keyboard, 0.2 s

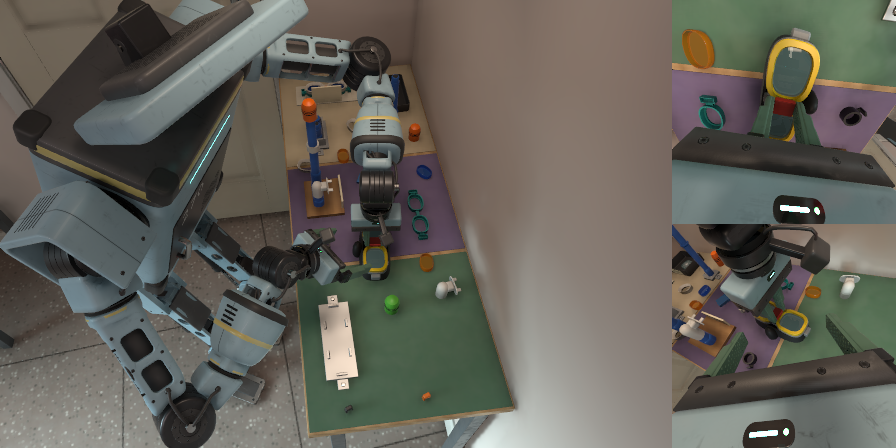R -8 977 594, 64 57 51, 63 0 -78, 110. L 58 1066 675, 1 100 0, -100 1 1, 28. Base. Camera 1122, -3 83 56, 100 3 0

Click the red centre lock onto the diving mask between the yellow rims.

L> z13
